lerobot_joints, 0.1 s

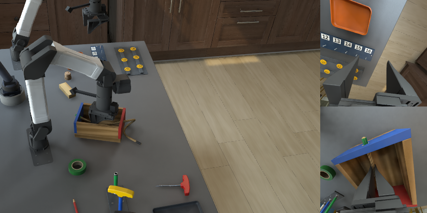R joints 1 0 122 61 95 39, 271 -285 45, -5 -9 -99, 61 78 -10, 6. L joints 0 25 73 82 89 0, 397 296 125, -1 -1 -100, 0 100 -1, 75. Camera 21 -1327 1075, 34 67 -66, 92 -38 9
{"right_j1.pos": 0.8, "right_j2.pos": 0.0, "right_j3.pos": 122.3, "right_j4.pos": 60.9, "right_j5.pos": 95.1, "right_j6.pos": 38.9, "right_grip.pos": 8, "left_j1.pos": 0.3, "left_j2.pos": 24.9, "left_j3.pos": 73.4, "left_j4.pos": 82.1, "left_j5.pos": 89.2, "left_j6.pos": 0.5, "left_grip.pos": 100}

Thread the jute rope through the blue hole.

{"right_j1.pos": 0.8, "right_j2.pos": 0.0, "right_j3.pos": 122.3, "right_j4.pos": 60.9, "right_j5.pos": 95.1, "right_j6.pos": 38.9, "right_grip.pos": 0, "left_j1.pos": 0.3, "left_j2.pos": 24.9, "left_j3.pos": 73.4, "left_j4.pos": 82.1, "left_j5.pos": 89.2, "left_j6.pos": 0.5, "left_grip.pos": 100}
